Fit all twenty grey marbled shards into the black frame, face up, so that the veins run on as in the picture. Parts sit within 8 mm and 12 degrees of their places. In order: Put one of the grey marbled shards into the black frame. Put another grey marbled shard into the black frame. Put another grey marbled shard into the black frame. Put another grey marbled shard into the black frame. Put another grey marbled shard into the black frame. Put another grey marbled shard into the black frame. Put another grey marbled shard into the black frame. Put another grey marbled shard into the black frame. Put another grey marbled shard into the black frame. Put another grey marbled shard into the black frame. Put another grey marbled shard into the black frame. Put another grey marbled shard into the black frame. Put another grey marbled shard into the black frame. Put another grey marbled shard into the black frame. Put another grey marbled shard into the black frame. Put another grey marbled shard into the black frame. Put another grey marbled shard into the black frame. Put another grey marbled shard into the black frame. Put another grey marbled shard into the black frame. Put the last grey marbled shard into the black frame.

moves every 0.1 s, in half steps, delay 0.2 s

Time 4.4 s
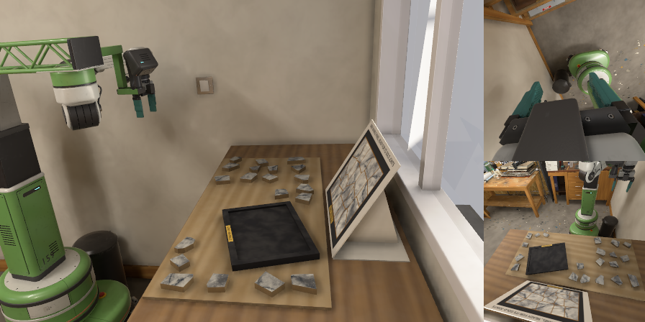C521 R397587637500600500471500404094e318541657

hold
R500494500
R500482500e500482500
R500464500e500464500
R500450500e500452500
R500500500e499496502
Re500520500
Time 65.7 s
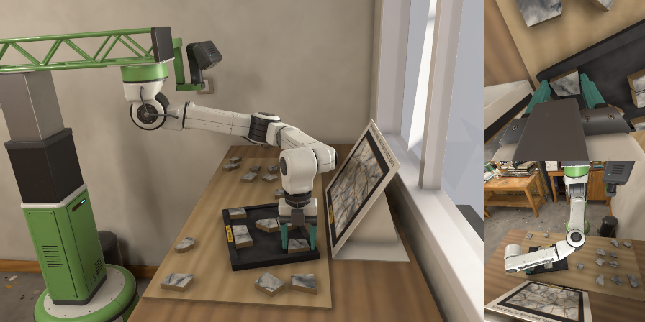C521 R531644464501600499401501515062e515584546

R498476551500520500500
R495482583500534500500e501490581
R494492612500544500500e493494614
R493496627502550501500e484496622
R493500636501554503500e473498630
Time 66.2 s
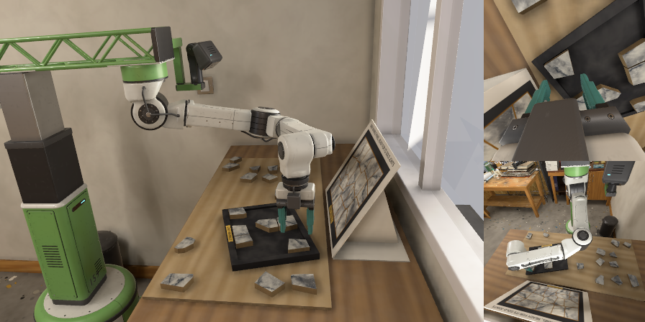C521 R530637477501600500405501532062e515581561

R492500638501554503500e464498627
R492500638500554500500e454492629
R493500636500554500500
R495502637502554501500
R493504636502554501500
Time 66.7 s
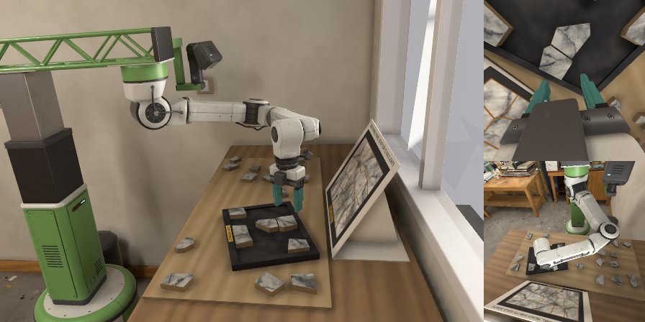C521 R528637511500600499431501572062e504580595

R492508633500554500500e421492601
R494512625500550500500e423486589
R496510604502542501500
R495508579502532501500
R497502550500520500500
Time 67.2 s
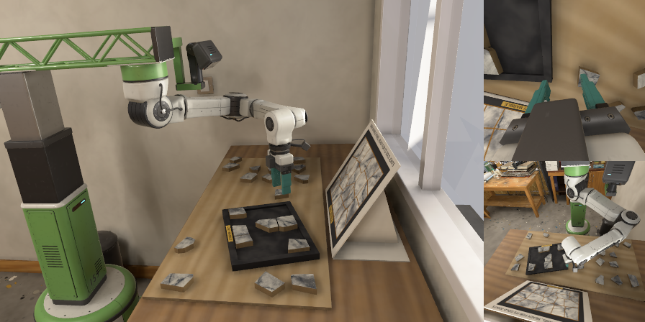C521 R526639545500600500470500596062e485579619

R498500526500510500500
hold
hold
R500500500
hold
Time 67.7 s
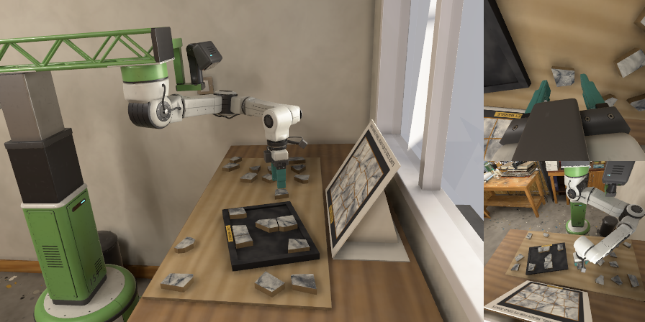C521 R526640555500600500483500599062e480578623

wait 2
R500508500500502500500
R501518498
R501528498
R502532501501500498500
R502530501
R500524500
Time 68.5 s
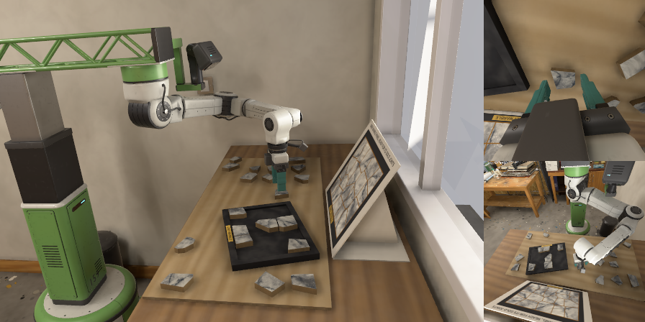C521 R526644554500600500484500599062e480581623

R498516499
hold
R500502500
hold
hold
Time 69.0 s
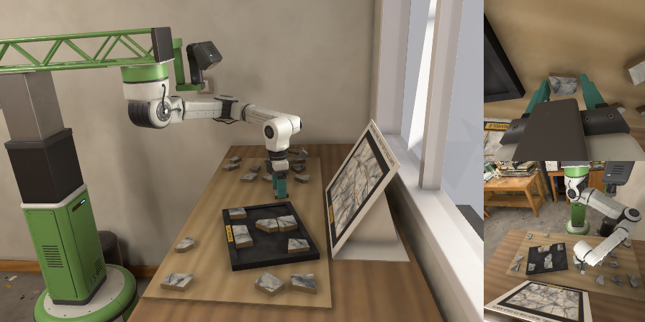C521 R526649555500600500484500599062e480583623

hold
R500498500500500500460
R500498500500500500460
R500498500500500500460
R500500500500500500460
R500500500500500500460
R500500500500500500490
R500488500500500500490
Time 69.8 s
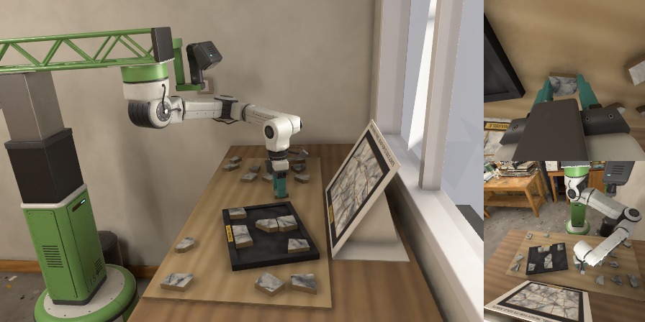C521 R526649555500600500484500599048e480583623

R500468500500500500490
R498452499500498500500
R497450496500494500500e506468501
R497458485500482500500
R493470470500466500500
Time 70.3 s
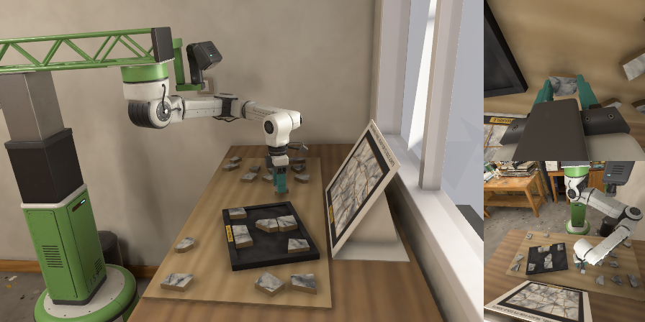C521 R526642554501600500483500599048e480579623

R487482455499448502500
R485492445499436502500
R486498441500430500500
R486498441500426500500e535512462
R484498440500426500500e535508462
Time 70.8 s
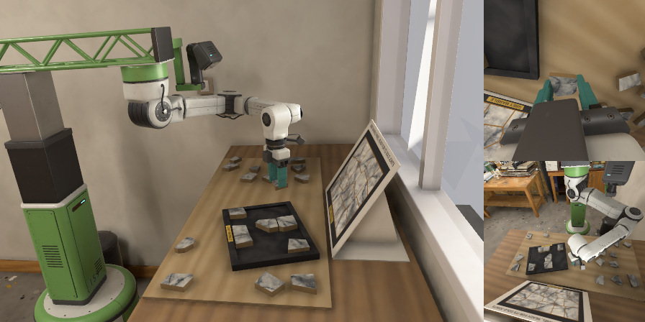C521 R523637544500600500445500584048e487580617

R484500440500426500500
R484500440500426500500
R486500441500426500500
R484500440500426500500
R484500440500426500500e531516449
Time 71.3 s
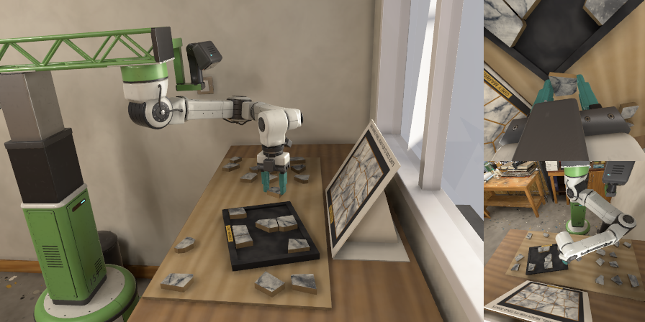C521 R520636529500600500405500532048e496584606

R484498440500428500500e529512452
R486498441500428500500e528514445
R486500441500426500500e526518446
R486500441500426500500e527500447
R484500440498426499500e528482449
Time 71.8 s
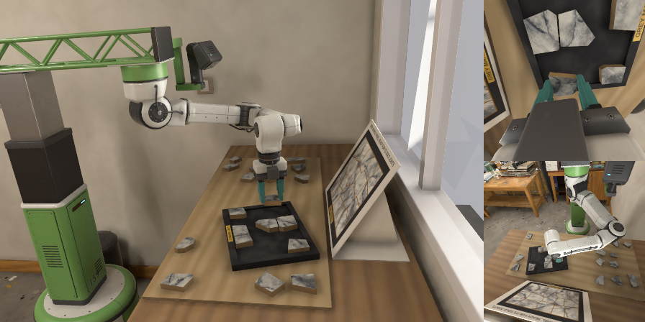C521 R516636513500600500405500468048e504588593

R484498440498426499500
R484498440499426502500
R486498439499426502500
R486500441500426500500e515514440
R486502441501426498500e515506440
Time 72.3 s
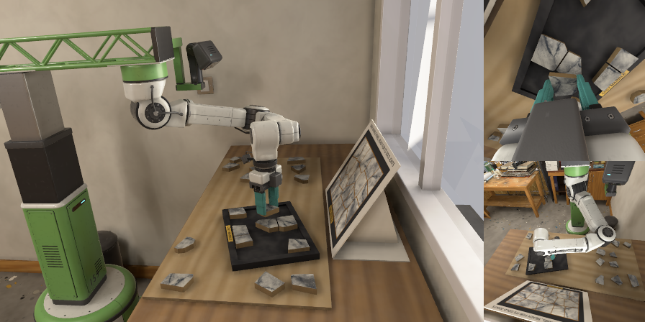C521 R512636498499600500445500417048e510588578

R484504440500428500500e517486441
R485506443498430499500e513488444
R487506451498438499500e508500450
R490506459500448500500e503510459
R492502471500464500500
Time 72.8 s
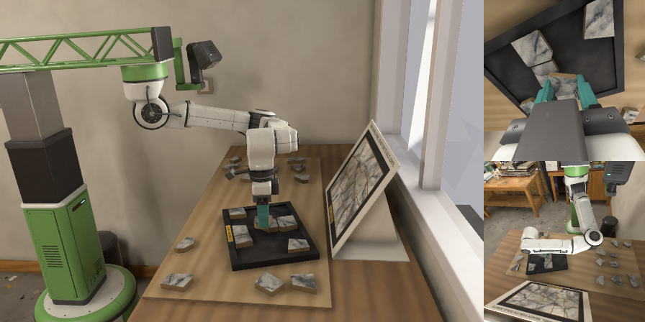C521 R508637482500600500506500400048e513588563

R495500484500480500500
hold
R500500500500498500500
R500500500
hold
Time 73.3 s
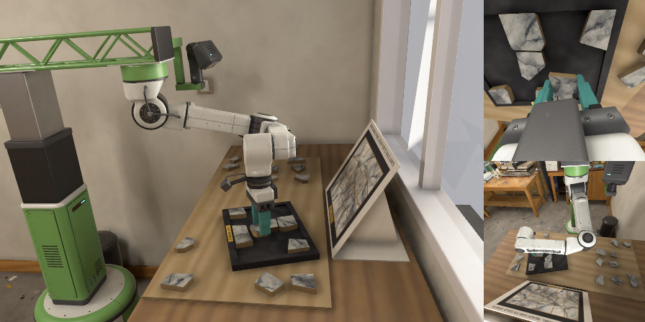C521 R507638477500600500528500404048e513589559

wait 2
R500504500
R500508500500498500500
R498514499
R498518499
R498520499
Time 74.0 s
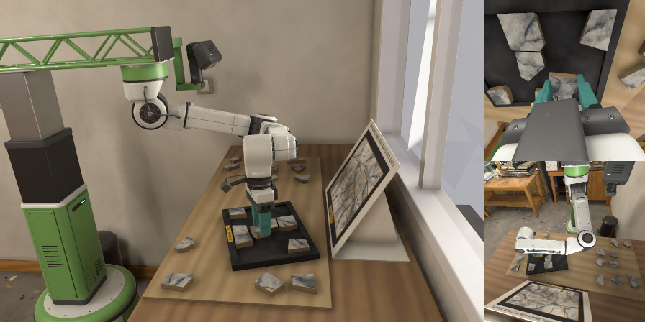C521 R507639477500600500529500404048e513590559

R500520500
R500516500
R500514500
R499508502
R499504502
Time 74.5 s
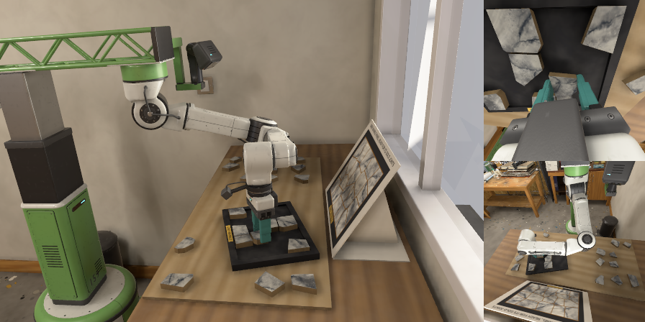C521 R507644477500600500529500404048e512593559

hold
R500500500
hold
hold
R500500500500500500510
R500500500500500500507
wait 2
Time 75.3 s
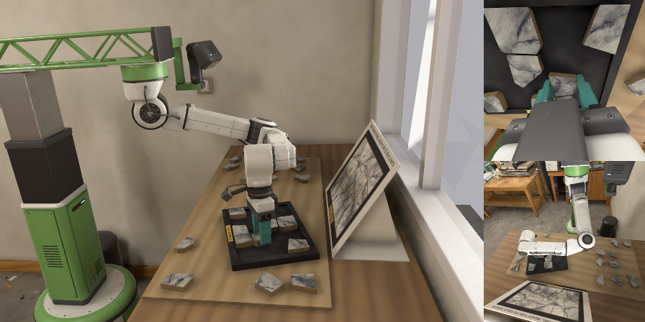C521 R507645477500600500529500404048e512593559

hold
hold
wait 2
R500486500500500500511
R500472500
R503464495500502500500e509474496
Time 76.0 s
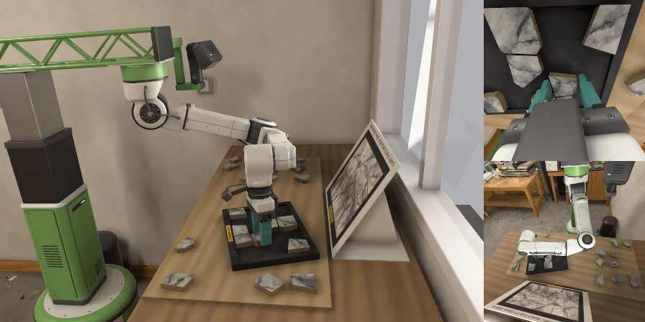C521 R507645477500600500529500404055e512593559

R507466486500506500500
R519474463500516500500
R531484440500526500500
R542492418500534500500
R549496408500538500500
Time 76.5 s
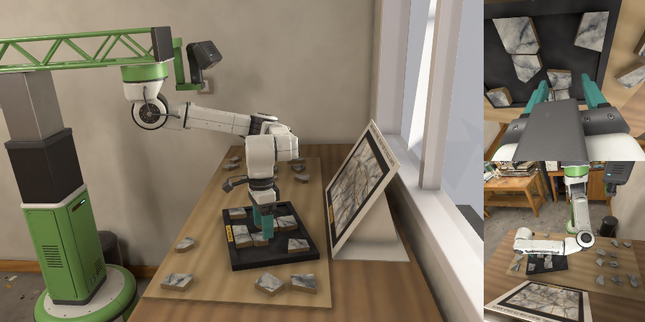C521 R510638472500600500521500402066e514587552

R552502403498542499500e497474406
R552506403498542499500
R551510405498542499500
R549512408499538497500
R542510423499532497500
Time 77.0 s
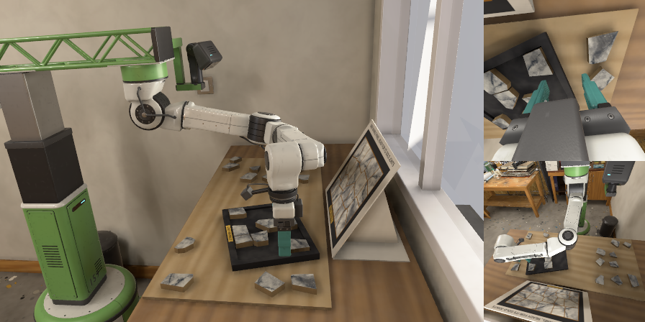C521 R523638448499600500487500401066e513582527

R532506442499526497500
R520504465498516499500
R511500483498508499500
R504500493
hold
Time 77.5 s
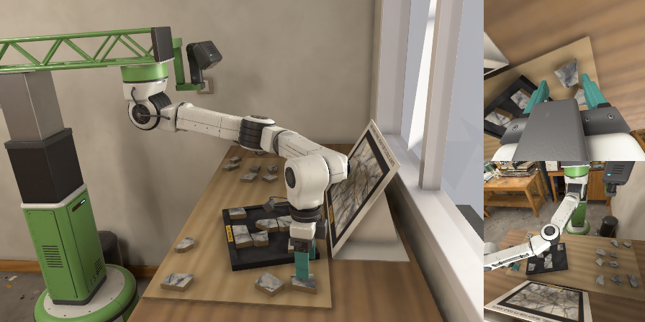C521 R531640433499600500464500407066e508580512

hold
hold
hold
R500508500
R500518500
R500528500
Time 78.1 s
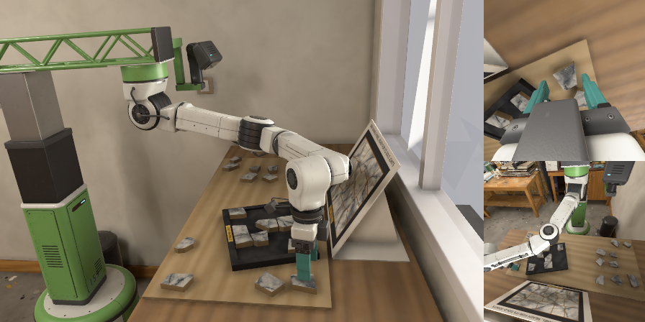C521 R531640432500600500464500407066e507580512

R498532499
R497532501503500499500
R499524502
R500514500500500500500
R500506500
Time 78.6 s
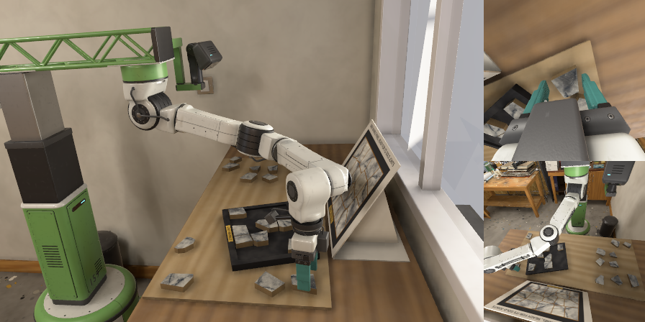C521 R531648432500600501464501407066e506584511

hold
R500500500
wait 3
R498500499500500500460
R500500500500500500460
R500498500500500500460
Re502492501
R500498500500500500460
